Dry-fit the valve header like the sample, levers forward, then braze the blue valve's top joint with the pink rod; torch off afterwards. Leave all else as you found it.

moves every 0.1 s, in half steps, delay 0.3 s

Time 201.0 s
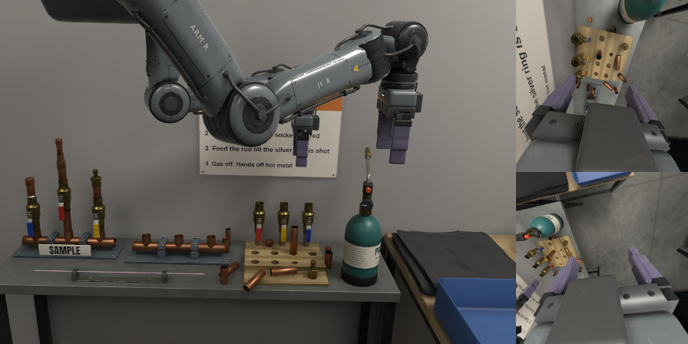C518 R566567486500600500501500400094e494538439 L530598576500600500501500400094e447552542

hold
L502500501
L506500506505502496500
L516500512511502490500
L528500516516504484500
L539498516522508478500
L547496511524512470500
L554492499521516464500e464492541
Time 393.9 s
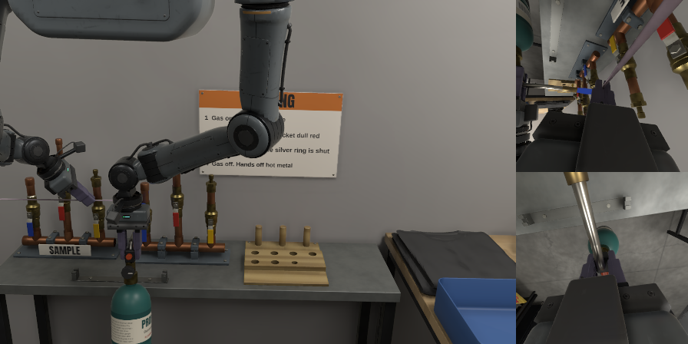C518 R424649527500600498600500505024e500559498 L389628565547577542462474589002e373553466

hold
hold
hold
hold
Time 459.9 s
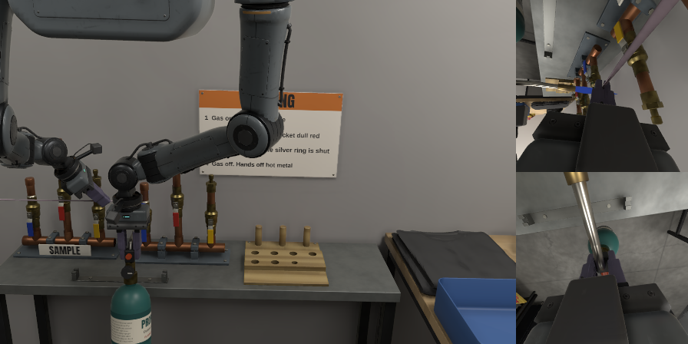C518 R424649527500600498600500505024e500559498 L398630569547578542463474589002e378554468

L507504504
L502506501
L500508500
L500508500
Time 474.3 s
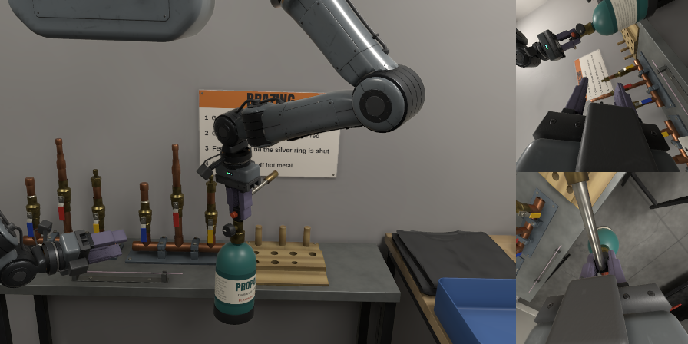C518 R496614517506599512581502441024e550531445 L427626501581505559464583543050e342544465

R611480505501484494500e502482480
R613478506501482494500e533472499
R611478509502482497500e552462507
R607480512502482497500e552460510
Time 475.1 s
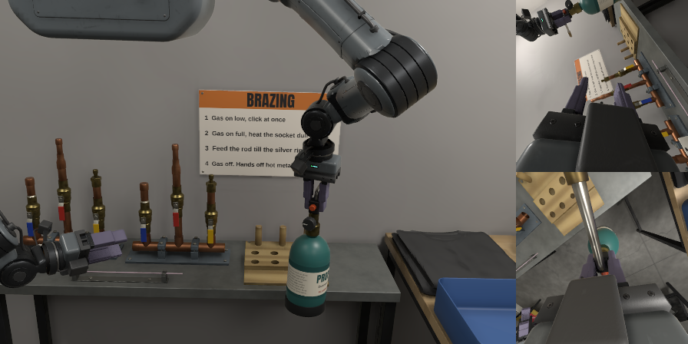C518 R541609519503599515593502464024e555519437 L427626501581505559464583543050e342544465

R572488575502486497500e543498569
R559490586502488497500e538504581
R548492596501490498500e531512586
R538492592501492498500e522514585
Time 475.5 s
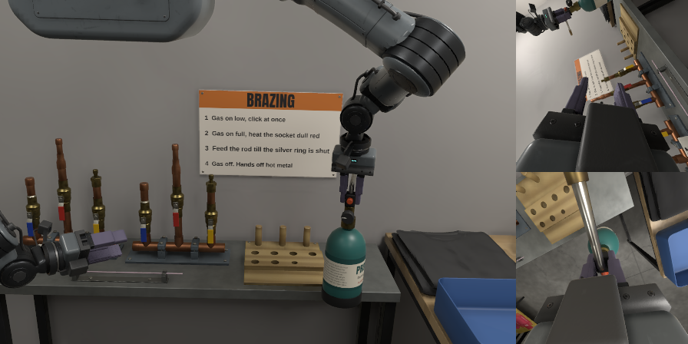C518 R561607530503599515597501476024e567516451 L427626501581505559464583543050e342544465

R530492583503494499500e513514573
R525494568503494499500e506514557
R516504544e499514541
R511512525501498498500e496512526
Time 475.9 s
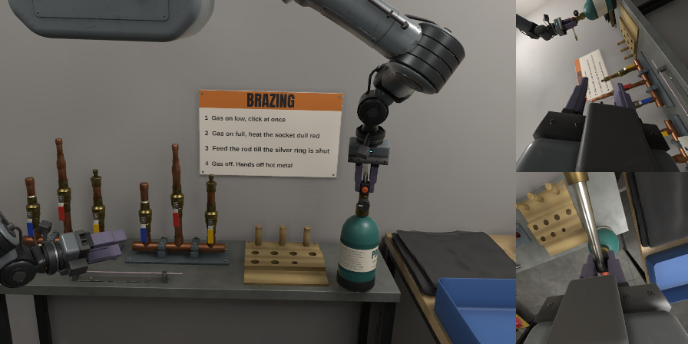C518 R571607550503599516599499484024e572519469 L427626501581505559464583543050e343544465

R505518512e496510511
R502522504499500502526e496508507
R500512500e497504505
R499502497499500502500
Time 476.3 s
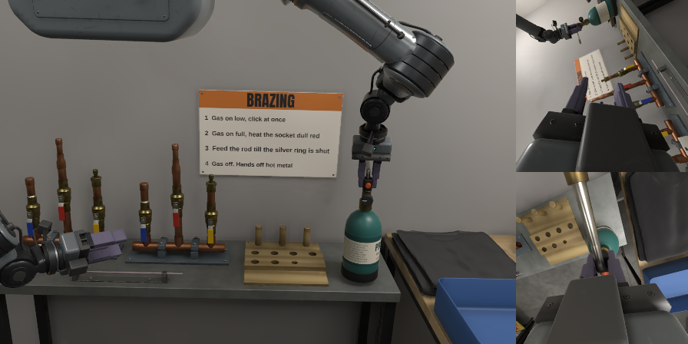C518 R574610559503598518599499486024e571522475 L427626501581505559464583543050e342544465

hold
hold
hold
hold
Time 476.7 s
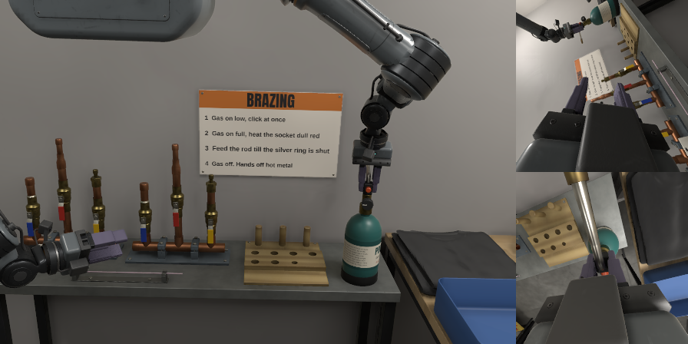C518 R575612559502598517599500486035e570523476 L427626501581505559464583543050e343544465

hold
hold
hold
R498496480
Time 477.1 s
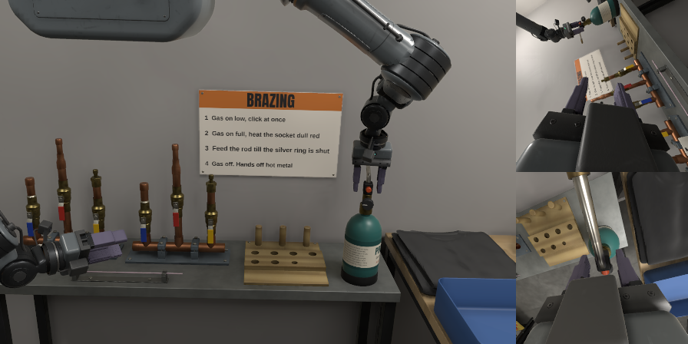C518 R575612559502598517599500486050e570523476 L427626501581505559464583543050e343544465

R494490459
R489484447
R482478443
R470466441
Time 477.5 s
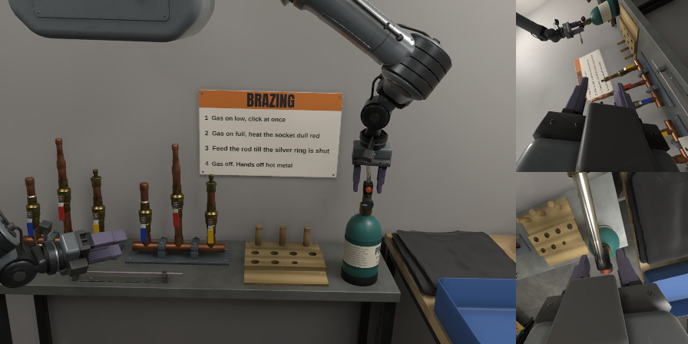C518 R574612556502598517599500486050e571521472 L427626501581505559464583543050e343544465

R462456443
R464458455
R473470470
R486484485
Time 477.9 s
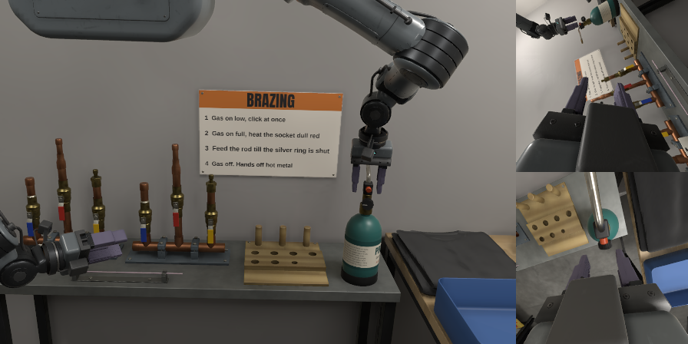C518 R569605543502598517599500486050e572513459 L427626501581505559464583543050e343544465

hold
hold
hold
hold
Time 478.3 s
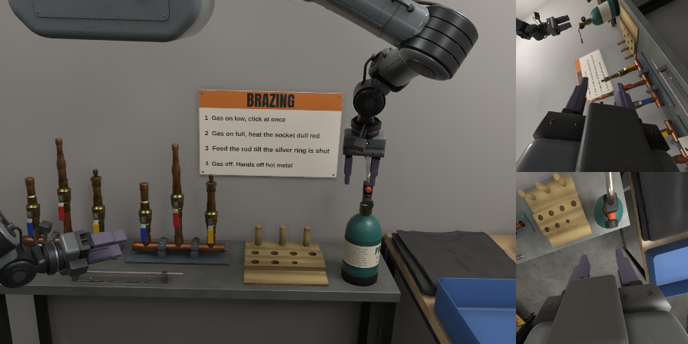C518 R564600537502598517599500486050e571511455 L427626501581505559464583543050e343544465

hold
hold
hold
hold
